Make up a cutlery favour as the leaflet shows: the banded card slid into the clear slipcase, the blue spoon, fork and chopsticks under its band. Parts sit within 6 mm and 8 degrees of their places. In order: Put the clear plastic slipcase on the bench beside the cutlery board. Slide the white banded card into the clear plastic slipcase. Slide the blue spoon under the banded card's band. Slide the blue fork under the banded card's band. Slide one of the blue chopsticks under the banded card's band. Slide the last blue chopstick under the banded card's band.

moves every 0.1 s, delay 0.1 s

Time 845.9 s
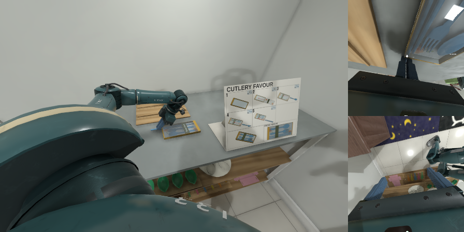C540 R631580189495599516404500473108e580488145 L477618363445582486525501403004e439556344 E545540

hold
hold
L500497500
L500493500e499493501
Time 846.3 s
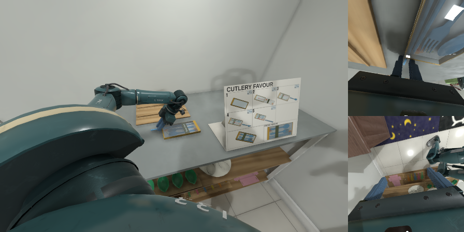C540 R631581189495599516404500473108e580488145 L477618363445582486525501403017e439556344 E545540

L499489500500501499514e497490501
L498485500501504499500
L497486501504508499500
L496490502506512498500
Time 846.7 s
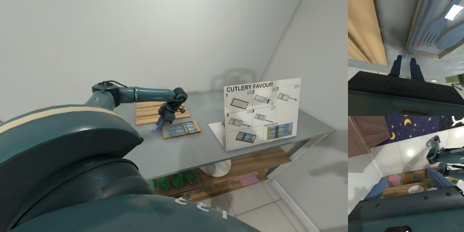C540 R631581189495599516404500473108e580488145 L477614363445583488522501403028e438553344 E545540

L496494502506515496500
L495497502507516496500
L495498501507517495500
L495499501507517495500
